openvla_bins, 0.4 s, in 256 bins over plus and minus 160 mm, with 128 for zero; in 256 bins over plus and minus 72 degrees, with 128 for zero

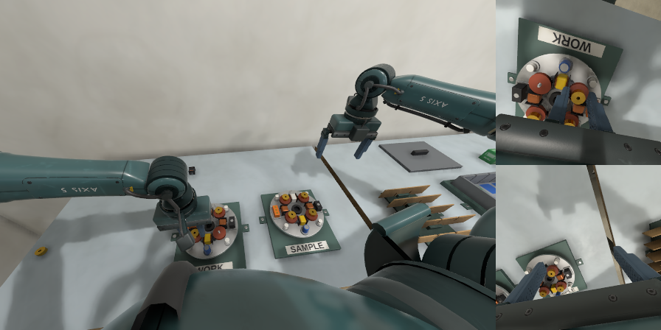R 280 -34 509, -1 73 68, 100 1 0, 110. L -139 176 429, 0 74 68, -99 11 -12, 29. Base. Camera 1296, 0 -74 -68

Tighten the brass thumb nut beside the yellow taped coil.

128 128 128 128 128 128 255 128 128 128 128 66 72 39 128 128 128
